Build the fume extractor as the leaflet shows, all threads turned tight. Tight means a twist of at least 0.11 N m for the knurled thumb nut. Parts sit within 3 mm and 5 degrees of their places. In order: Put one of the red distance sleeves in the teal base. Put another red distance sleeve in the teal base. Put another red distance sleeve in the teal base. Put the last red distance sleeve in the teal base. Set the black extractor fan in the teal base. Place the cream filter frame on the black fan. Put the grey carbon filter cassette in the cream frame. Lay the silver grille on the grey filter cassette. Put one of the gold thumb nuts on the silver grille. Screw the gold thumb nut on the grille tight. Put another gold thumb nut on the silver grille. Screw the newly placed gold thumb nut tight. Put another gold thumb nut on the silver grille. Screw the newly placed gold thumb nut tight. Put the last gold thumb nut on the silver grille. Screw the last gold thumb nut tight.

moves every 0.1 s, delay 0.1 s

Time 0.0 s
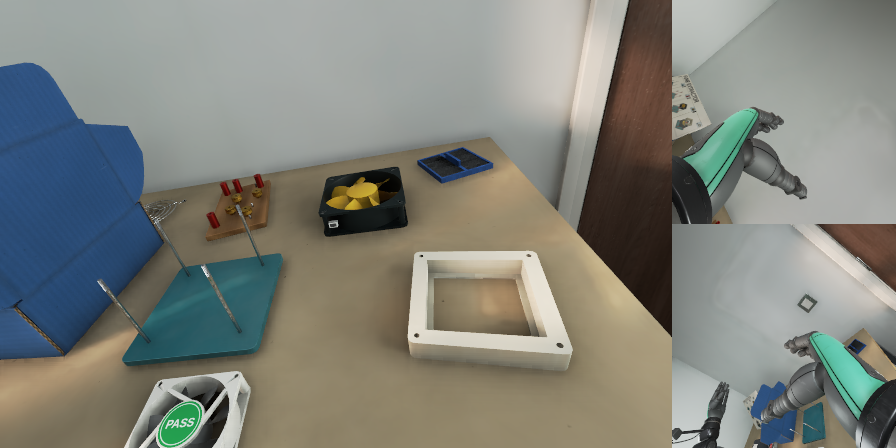C532 R536470274406487530531496595096t515488623i521606624m504606625r487607622l472604602e609551210 L423447320550486586585528455096t515512623i521394624m504394625r487393622l472396602e382537279 E528509

hold
R500498499 L499498499
R499494498e500494497 L499494498e501496500
R498489497e499488493 L499489497e502492501
R498484497501500499500e498483490 L498484496501500500500e503488502
R499482497e497480488 L499482497e504486502
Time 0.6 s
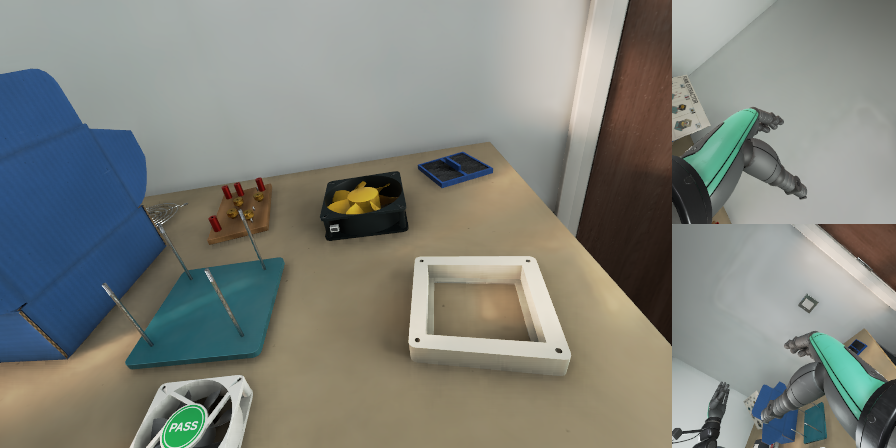C531 R536470274406487531531495595096t515488623i521606624m504606625r487607622l472604602e609551209 L424448320550485585585528455096t515512623i521394624m504394625r487393622l472396602e383537280 E528509

R500479499e496477488 L499479499e504482501
R500474499e495474489 L500475499500500499500e503477499
R499471499e495471490 L499472498e502474498
R499472499500500500500e495471490 L500472499e503474498
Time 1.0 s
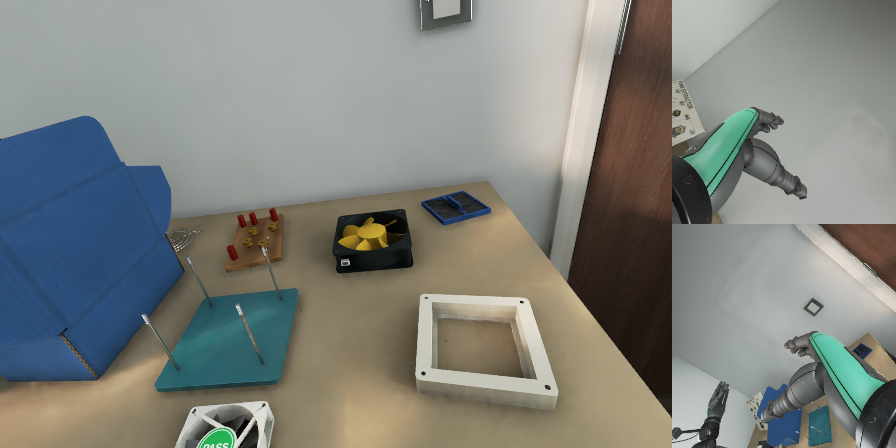C528 R539473279406488531532494594096t515488623i521606624m504606625r487607622l472604602e610553210 L427451326551484585584528454096t515512623i521394624m504394625r487393622l472396602e387542287 E528509

R500476500e495475489 L500476500e505478500
R501478500e495476490 L501477501e506480501
R500479500e495477490 L500479500e507482501
R500479500e495476490 L500479500e506482500
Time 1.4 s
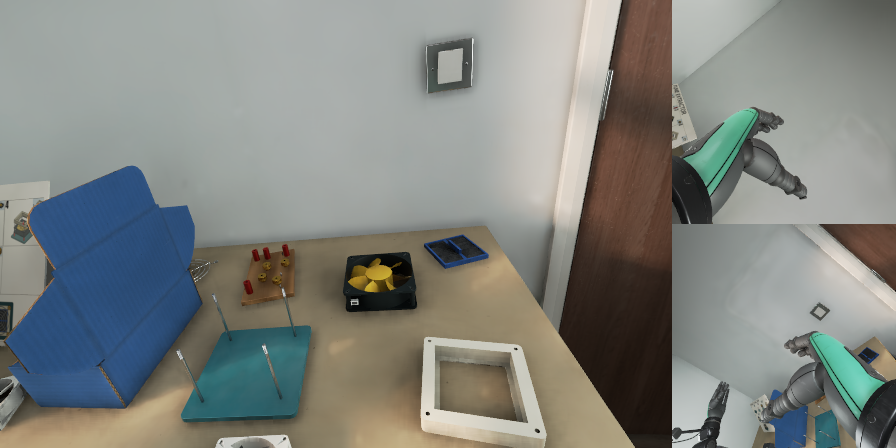C524 R543477285406487532533494594096t515488623i521606624m504606625r487607622l472604602e611556211 L431455333552484584584527453096t515512623i521394624m504394625r487393622l472396602e393547294 E528509

R500478500e495476491 L500478500e506481499
R500479500e495477491 L500478500e506481499
R500478500e495476492 L500478500e506481499
R500479501e495477492 L500479500e506482499
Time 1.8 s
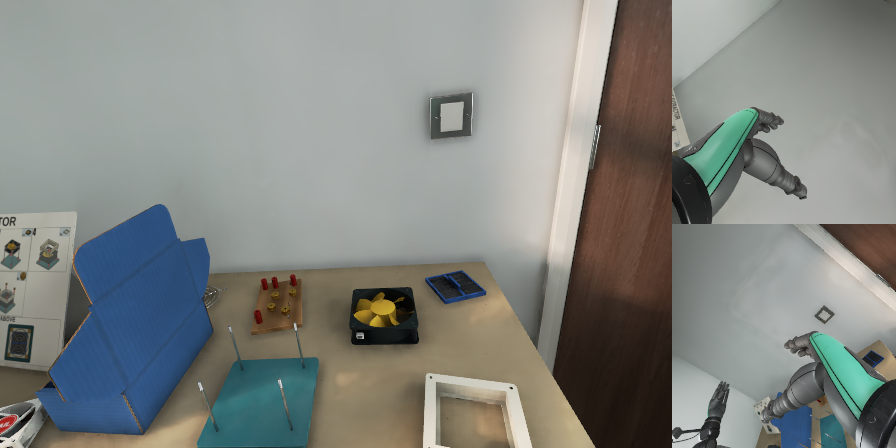C521 R546481290406487533534494594096t515488623i521606624m504606625r487607622l472604602e611560213 L435459339552484584584527453096t515512623i521394624m504394625r487393622l472396602e399552301 E528509

R500478501e495476493 L500478501e506481498
R500478500e495475493 L501477501e506480498
R500478500e496476492 L500478501e506480498
R501478500e496476494 L500478500e506480499
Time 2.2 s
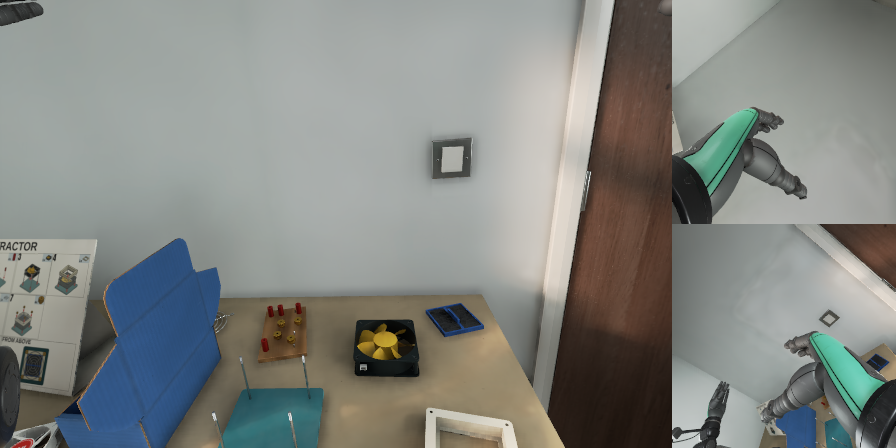C519 R549484296407487533534494594096t515488623i521606624m504606625r487607622l472604602e612562215 L438462345553484583583527452096t515512623i521394624m504394625r487393622l472396602e404556306 E528509

R501480500e496478494 L500481501e506483498
R500480501e496478495 L501479501e506481498
R500480501e496478495 L500480500e506482498
R500479500e496477496 L500479500e506481499
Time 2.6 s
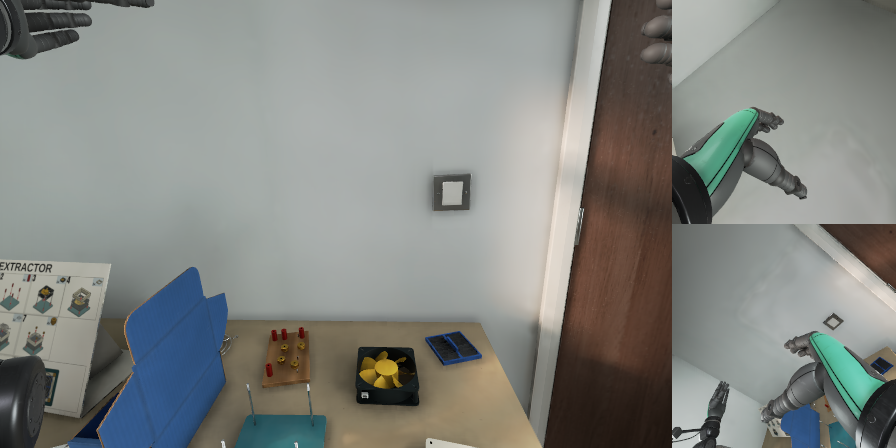C516 R552487300407487534535494594096t515488623i521606624m504606625r487607622l472604602e612563217 L441464351553484583583527452096t515512623i521394624m504394625r487393622l472396602e409560310 E528509

R501480500e496479495 L500480500e506482499
R501480500e496478496 L501479501e507481499
R500480501e496478496 L501480501e507481499
R500480501e497478496 L501480501499500501500e507481499
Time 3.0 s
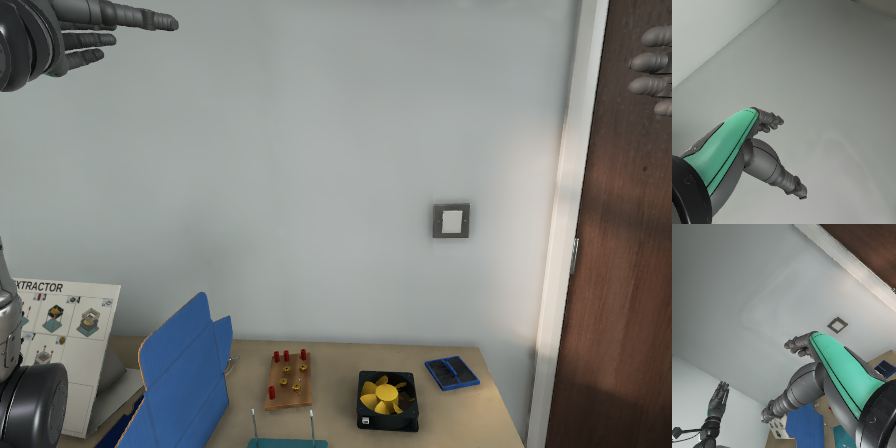C515 R554488304407487534535494594096t515488623i521606624m504606625r487607622l472604602e613565219 L443466355553484583583527452096t515512623i521394624m504394625r487393622l472396602e414562314 E528509

R500480501e497478496 L500481501e507482499
R500480500e497478496 L500480501e508482499
R500479500e497478497 L500479501e509482499
R501479501e497477497 L501478501e510481500
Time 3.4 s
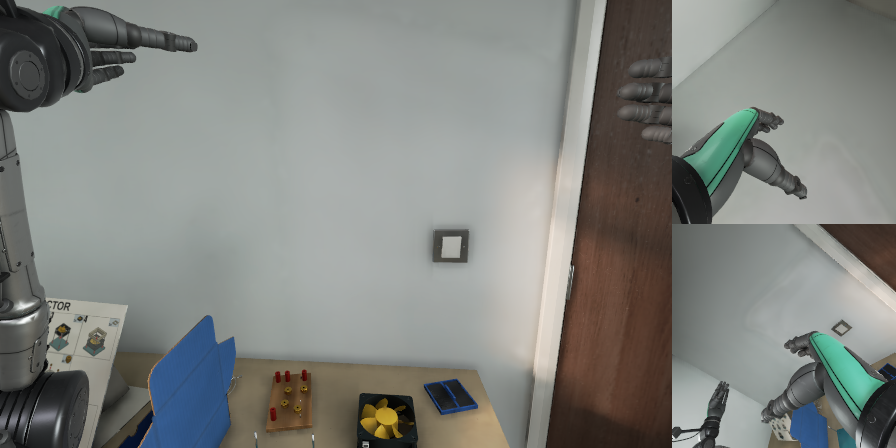C513 R556490308407487534535494593096t515488623i521606624m504606625r487607622l472604602e613565220 L445468359554485583583528451096t515512623i521394624m504394625r487393622l472396602e419564317 E528509

R501480501499500500500e497478497 L501480501e511482500
R501482501e497479496 L501482501e512484500
R500484501e498481495 L500484501e512487499
R500488501e498484495 L501488501e513490499
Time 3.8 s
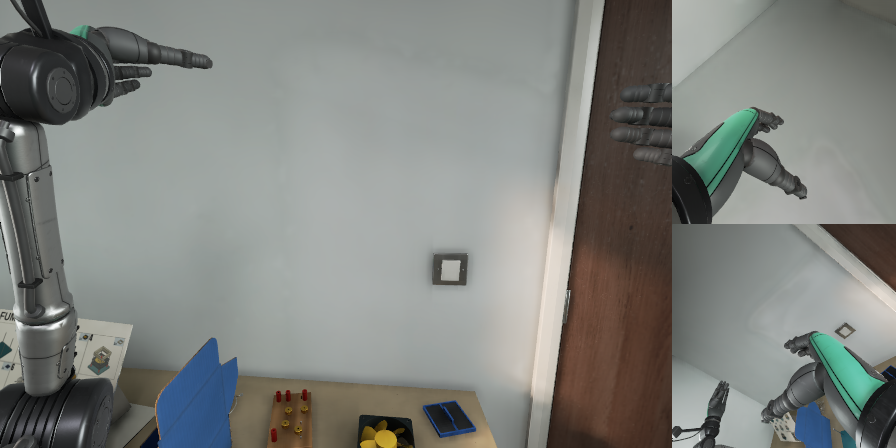C511 R558492311407488534535495594096t515488623i521606624m504606625r487607622l472604602e614566222 L447469362554485583583528451096t515512623i521394624m504394625r487393622l472396602e425567320 E528509

R501492501e499490496 L501492501e513494500
Le513497502
hold
R500499500500500501500
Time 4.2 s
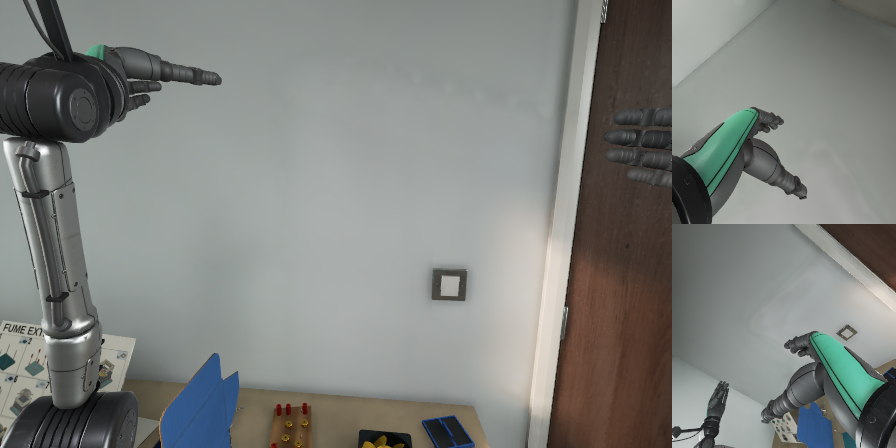C511 R559494313407488534535495593096t515488623i521606624m504606625r487607622l472604602e614568222 L449472364554485583583528451096t515512623i521394624m504394625r487393622l472396602e431571321 E528509

hold
R499498499500500500500
E500501
E504514
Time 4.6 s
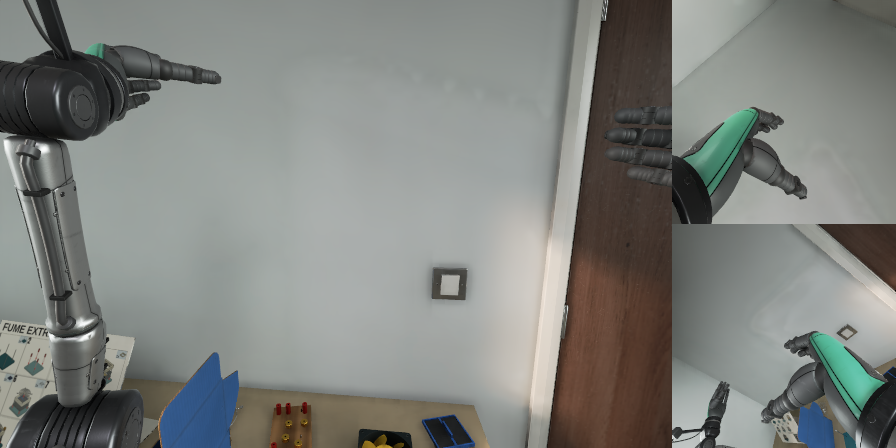C511 R559494313407487534535495593096t515488623i521606624m504606625r487607622l472604602e614567222 L449472364554485583583528451096t515512623i521394624m504394625r487393622l472396602e432570321 E528509

E513542
E523575
E531600
E533607
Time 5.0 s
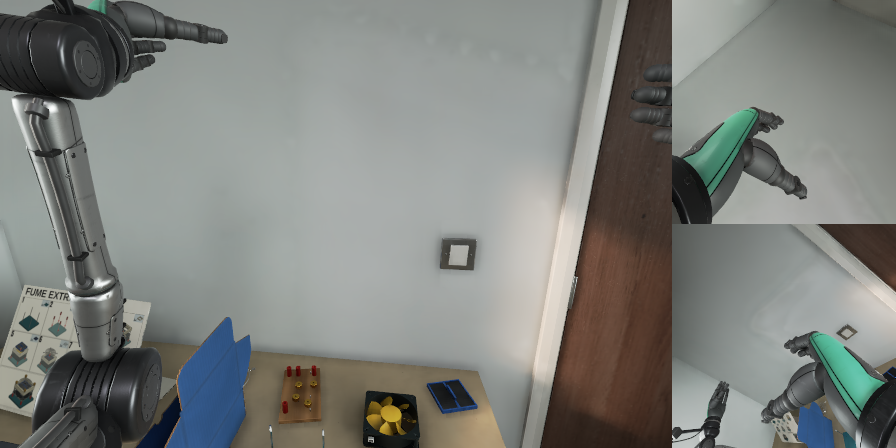C518 R562491311408487538539496592096t515488623i521606624m504606625r487607622l472604602e614564218 L454469366557485581581528448096t515512623i521394624m504394625r487393622l472396602e436567323 E530517

E528593
E518561
hold
hold
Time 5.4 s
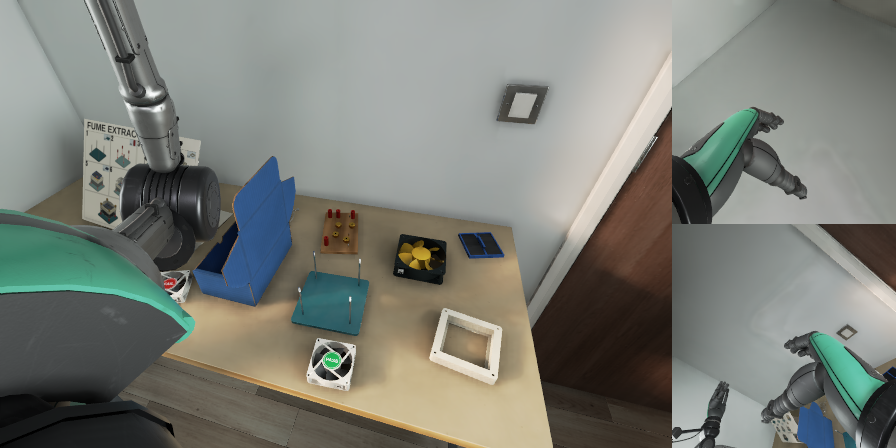C541 R572482304414487549550496587096t515488623i521606624m504606625r487607622l472604602e612555206 L471459372566485574574528439096t515512623i521394624m504394625r487393622l472396602e448558332 E537540

hold
hold
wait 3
B501502505
B503505515
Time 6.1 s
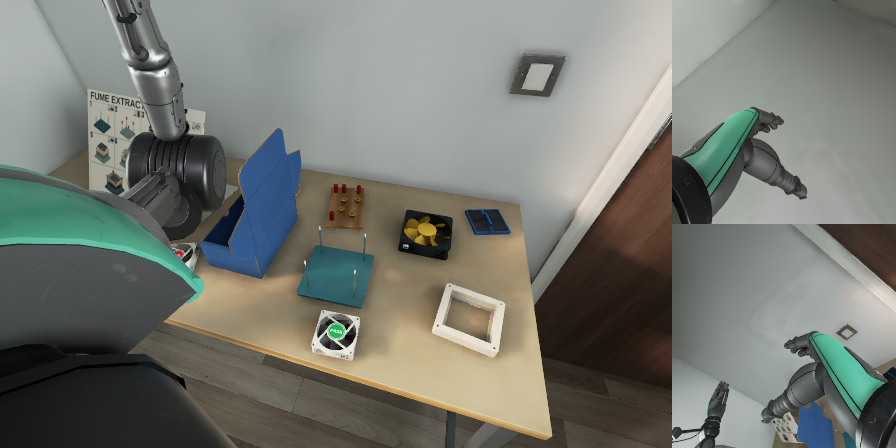C543 R573481304414487550551495586096t515488623i521606624m504606625r487607622l472604602e612554205 L473458373567485573573528438096t515512623i521394624m504394625r487393622l472396602e449557333 E538542

B506510527
B509514537
L497502504499500500500 B511518547
B512521556
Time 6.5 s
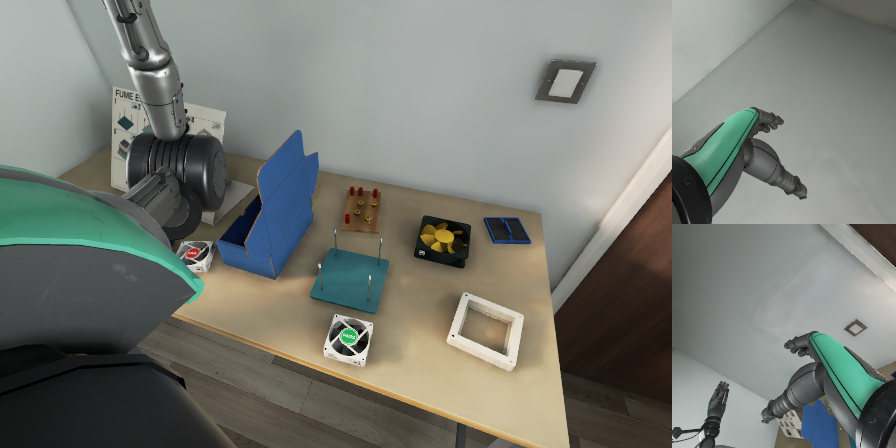C543 R573481304414487550551495586096t515488623i521606624m504606625r487607622l472604602e612554206 L473458372567485573573528438096t515512623i521394624m504394625r487393622l472396602e449557334 E538542

B513524564
B515527571
B516529577
B516531581
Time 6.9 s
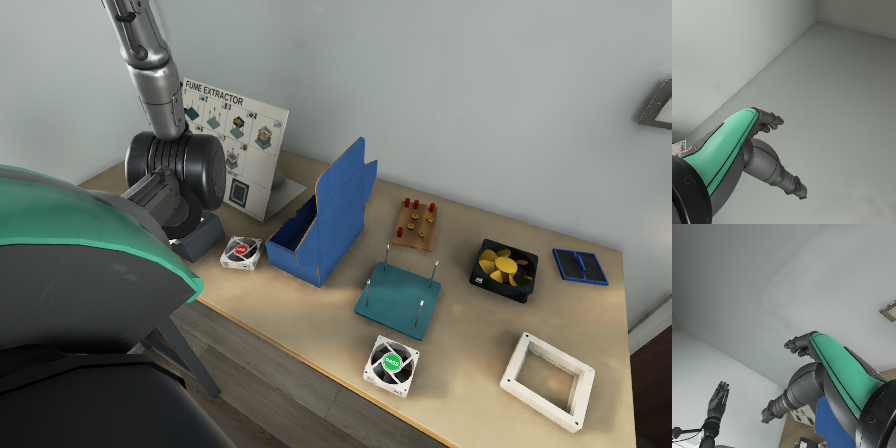C543 R573481304414487550550495586096t515488623i521606624m504606625r487607622l472604602e612554205 L473458372567486573573528438096t515512623i521394624m504394625r487393622l472396602e449557334 E538542

L499500502 B517532583
B517532584
B517532584
B516531582
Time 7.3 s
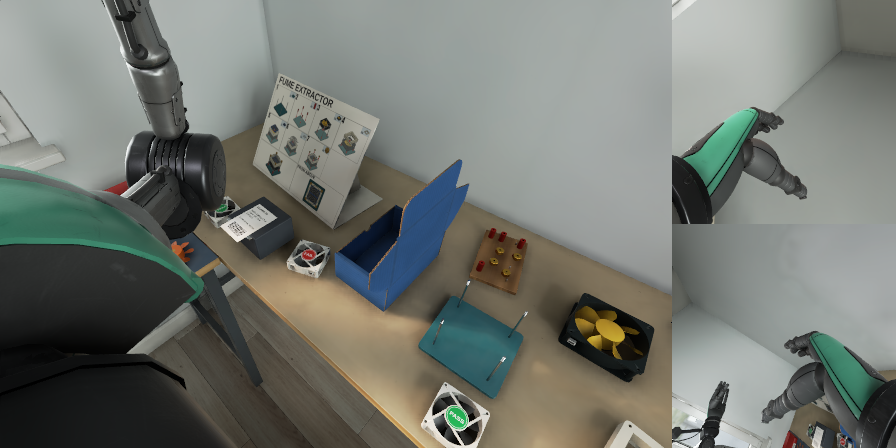C543 R573481304414487550550496586096t515488623i521606624m504606625r487607622l472604602e612554205 L473459373567486573573527438096t515512623i521394624m504394625r487393622l472396602e449557333 E538542

B516529578
B515527572
B514525566
B513522558
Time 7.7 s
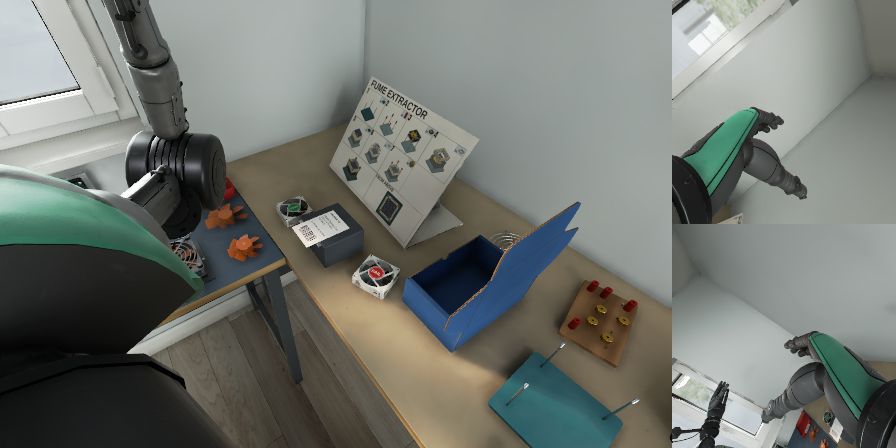C543 R573481304414487550550496586096t515488623i521606624m504606625r487607622l472604602e612554205 L473459373567486573573527438096t515512623i521394624m504394625r487393622l472396602e449557333 E538542

B511518549
B509515539
B506511529
B504507519
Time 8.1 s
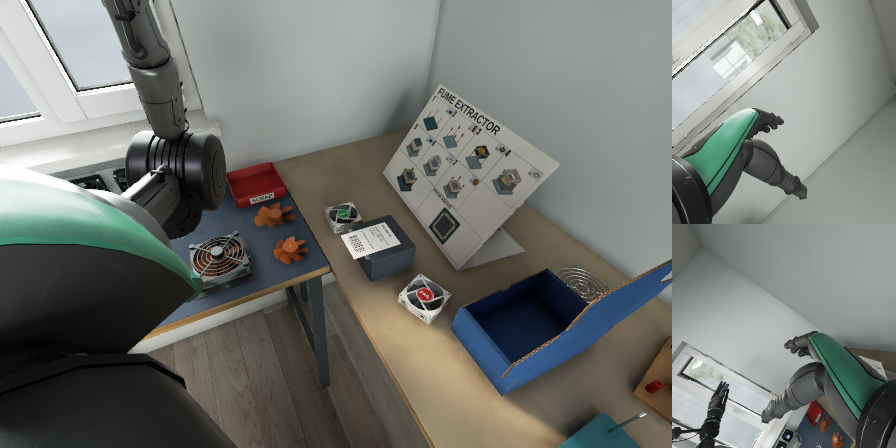C543 R573481304414487550550496586096t515488623i521606624m504606625r487607622l472604602e612554204 L473459373567486573573527438096t515512623i521394624m504394625r487393622l472396602e449557333 E538542

hold
hold
L502499498
hold
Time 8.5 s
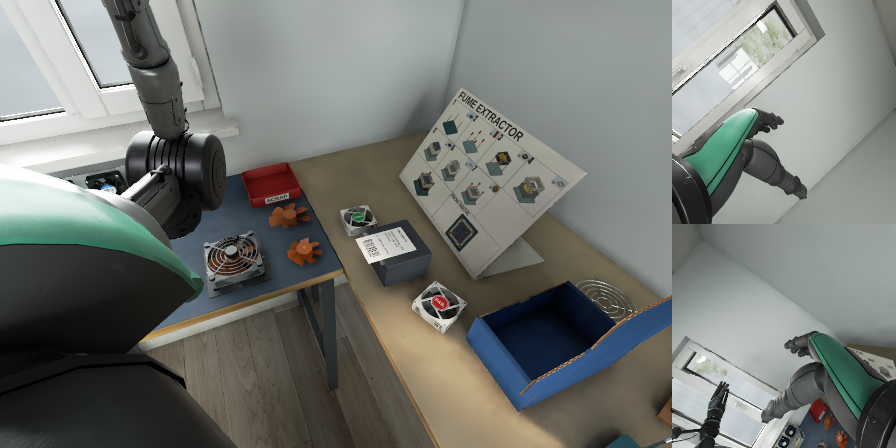C543 R573481304414487550550495586096t515488623i521606624m504606625r487607622l472604602e612554205 L473459372567486573573527438096t515512623i521394624m504394625r487393622l472396602e449557333 E538542

hold
hold
hold
hold
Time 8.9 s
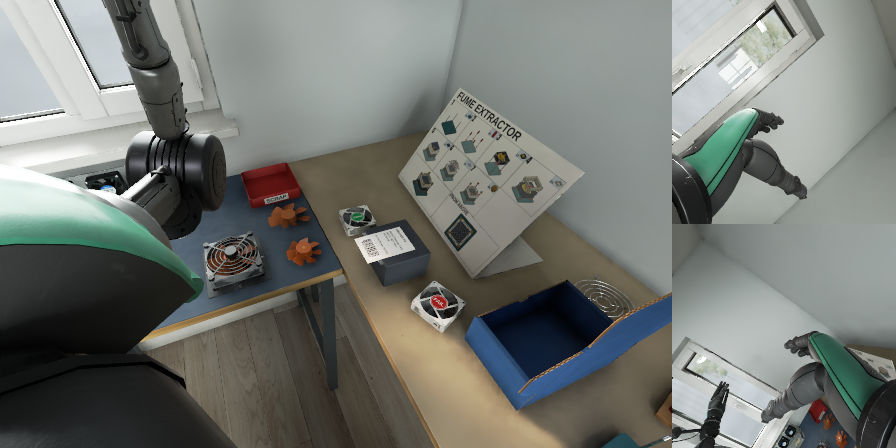C543 R573481304414487550551495586096t515488623i521606624m504606625r487607622l472604602e612554205 L473459373567486573573527438096t515512623i521394624m504394625r487393622l472396602e449557333 E538542

hold
R500501499 L501500499e505501500
R500507501e501506500 L500507501e525508501
R501515502e502514500 L501516502e544517501
